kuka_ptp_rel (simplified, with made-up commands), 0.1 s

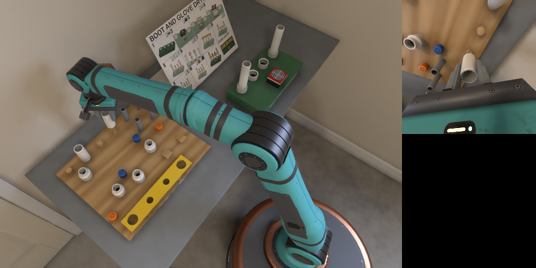R joints -25 24 77 0 79 62, 816 358 116, 0 0 -100, 60 80 0, 32. Base. Camera 156 432 989, 40 -30 -87, -60 -80 0

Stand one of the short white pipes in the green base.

PTP_REL {A1 0.79, A2 -0.87, A3 -0.72, A4 -0.02, A5 1.53, A6 -1.78}
GRIP(22.3)
